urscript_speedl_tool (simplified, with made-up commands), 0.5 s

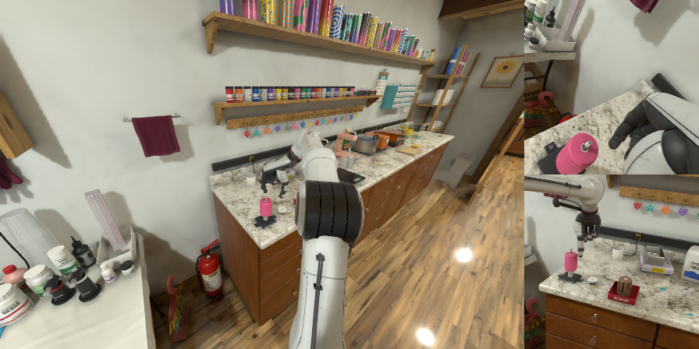R 52 444 697, 0 100 -1, -86 0 51, 39, tips 21 25 177, 22 108 178, 9 62 105, -14 57 93, -30 56 83. Base. Camera 599, 0 45 89, 100 0 0

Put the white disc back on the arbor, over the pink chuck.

speedl(in_tool([-0.099, -0.044, 0.147, 0.00, 0.00, 0.00]), a=5)
rq_move(182)
set_thumb([0.000, 0.000, 0.000])
set_index([0.000, 0.000, 0.000])
set_middle([0.000, 0.000, 0.000])
set_ring([0.000, 0.000, 0.002])
set_little([-0.001, -0.002, 0.000])
set_base([0.000, 0.000, 0.000])
